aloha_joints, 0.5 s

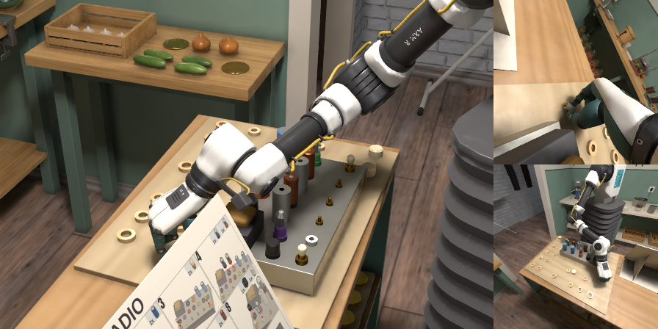R joints -9 38 93 13 -53 31, 393 -502 34, -5 -12 -99, 93 -37 0, 3, tips 17 34 124, 17 59 126, 6 45 63, -10 43 56, -22 42 51. Torso joints 458. Base. Camera 1069 303 882, -62 -58 -53, -68 73 0
[-0.164, 0.660, 1.617, 0.220, -0.918, 0.543, 0.03, 0.017, 0.034, 0.124, 0.017, 0.059, 0.126, 0.006, 0.045, 0.063, -0.010, 0.043, 0.056, -0.022, 0.042, 0.051, 0.458, 0.000, 0.000, 0.000]

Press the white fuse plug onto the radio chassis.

[-0.159, 0.646, 1.596, 0.211, -0.902, 0.534, 0.00, 0.019, 0.049, 0.119, 0.019, 0.044, 0.121, 0.006, 0.045, 0.063, -0.010, 0.044, 0.055, -0.021, 0.041, 0.052, 0.458, 0.000, 0.000, 0.000]
